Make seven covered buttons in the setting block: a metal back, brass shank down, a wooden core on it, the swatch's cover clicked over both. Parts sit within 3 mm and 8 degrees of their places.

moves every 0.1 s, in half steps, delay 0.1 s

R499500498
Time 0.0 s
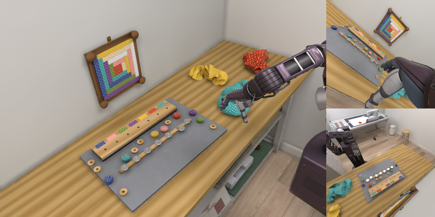C539 R545651432500600500436500577081t513490603i518589604m503590605r489590602l476588586e623606442

B501503501
B504510505
B508520510
B512531516
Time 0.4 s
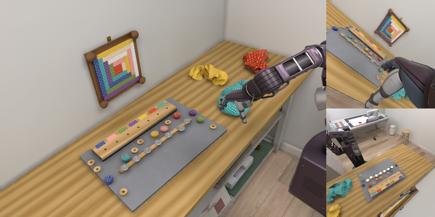C539 R543651430500600500435500576081t513490603i518589604m503590605r489590602l476588586e621606441

B515541520
B518548524
B520555527
B521559530
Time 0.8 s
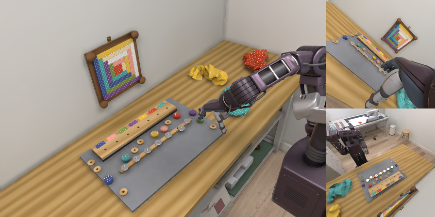C539 R521651418500600500430500572081t513490603i518589604m503590605r489590602l476588586e601606435

B522563531
B523564532
B523563532
B522561531
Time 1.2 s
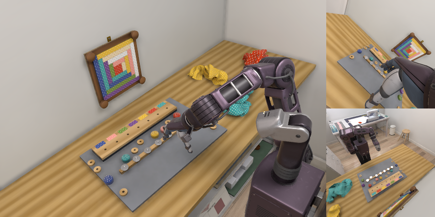C539 R491652398500600500424500565081t513490603i518589604m503590605r489590602l476588586e570606423

B521558529
B519552526
B516545522
B513536518
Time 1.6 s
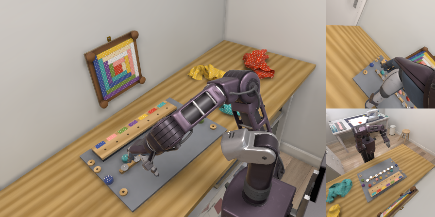C539 R466652378500600500419500558081t513490603i518589604m503590605r489590602l476588586e542606409

B510527514
B507517509
hold
hold
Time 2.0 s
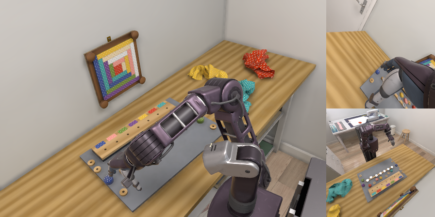C539 R456652368500600500417500555081t513490603i518589604m503590605r489590602l476588586e528606401

hold
hold
hold
hold
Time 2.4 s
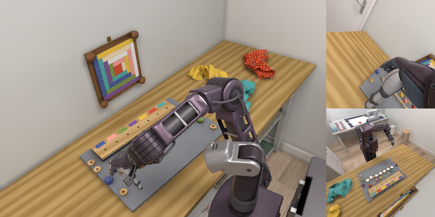C539 R457651369500600500417500555081t513490603i518589604m503590605r489590602l476588586e528606401

R499492498e500492500
R500480500e500480500
R499466498e500466500
R499454498e500458500
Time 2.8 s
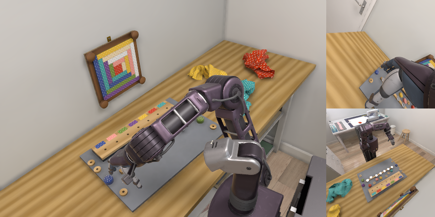C539 R456649369500600500417500555081t513490603i518589604m503590605r489590602l476588586e528604401

R499444498e500454500
R500448500e500454500
R500452500e500454500
R499458498e500456500
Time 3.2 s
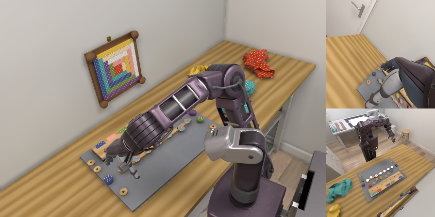C539 R456638369500600500417500555081t513490603i518589604m503590605r489590602l476588586e528595401

R499458498e500456500
R499456498e500456500
R500454500e500456500
R499456498e500456500
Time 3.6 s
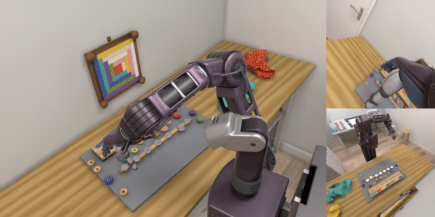C539 R456629369500600500417500555081t513490603i518589604m503590605r489590602l476588586e528586401

R499456498e500456500
R499460498e500456500
R499466498e500456500
R500480500e500466500
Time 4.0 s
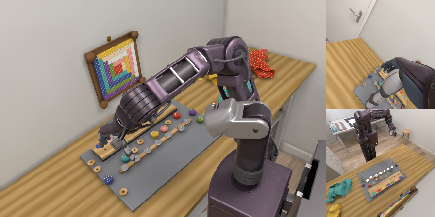C539 R456620369500600500417500555081t513490603i518589604m503590605r489590602l476588586e528577401

Re500484500
hold
hold
hold
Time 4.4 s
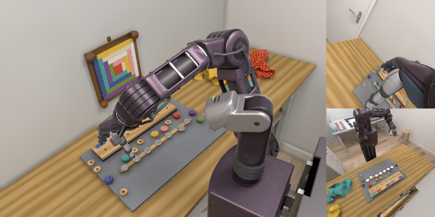C539 R456618369500600500417500555081t513490603i518589604m503590605r489590602l476588586e528572401

hold
E493503
E471512
E438526
E406539
E385548
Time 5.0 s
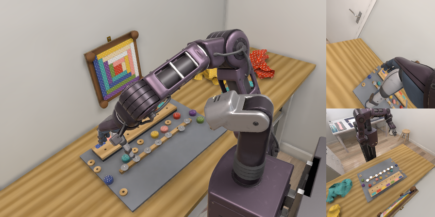C539 R456618369500600500417500555081t513490603i518589604m503590605r489590602l476588586e528572401

E381550
E395544
R500500497 E427531
hold
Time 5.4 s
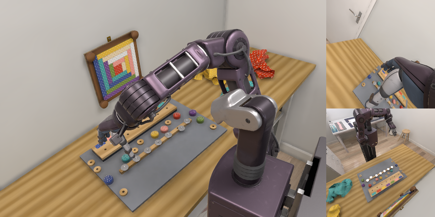C539 R456618369500600500417500555081t513490603i518589604m503590605r489590602l476588586e528572401

hold
hold
hold
hold
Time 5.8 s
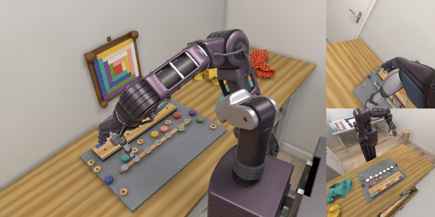C539 R456618369500600500417500555081t513490603i518589604m503590605r489590602l476588586e528572401

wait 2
Rm500499500
Ri498500500m500484499r500491501l500498501
Ri496500500m500463488r500464495l502480506
Ri496500500m501452468r502446473l505455497
Ri497500500m502464463r502456456l506448473
